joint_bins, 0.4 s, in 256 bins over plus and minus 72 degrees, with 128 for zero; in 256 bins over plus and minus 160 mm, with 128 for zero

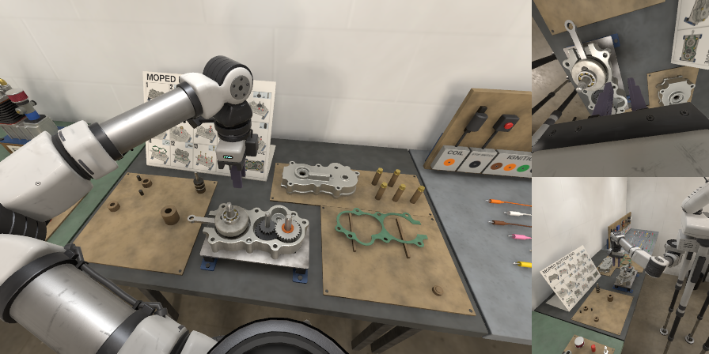R joints -77 102 75 117 71 98 48, 632 116 993, -1 -1 -100, 100 -1 -1, 27. Torso joints 594. Base. Camera 251 10 1388, 70 8 -71, 12 -99 0

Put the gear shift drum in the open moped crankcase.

129 125 135 102 138 129 154 62 128 128 128 128
